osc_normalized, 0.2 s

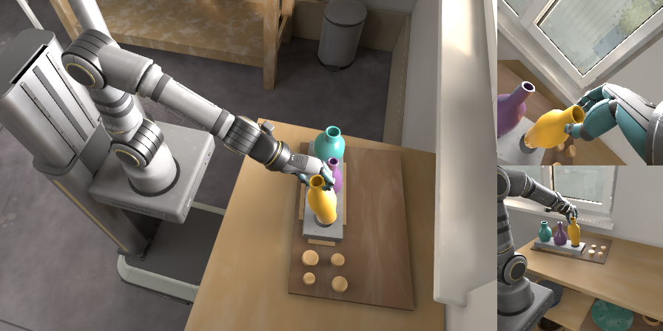R 513 -7 221, 37 -1 -93, 93 -1 37, 28, tips 14 17 104, 18 58 105, 3 57 105. Base. Camera 498 -413 925, -18 50 -85, 96 28 -4

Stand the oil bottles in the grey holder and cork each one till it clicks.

[-0.009, -0.004, -0.043, -0.008, 0.018, -0.001, 0.67, 0.000, 0.000, 0.000, 0.000, 0.000, 0.000, 0.000, 0.000, 0.000, 0.000, 0.000, 0.000]
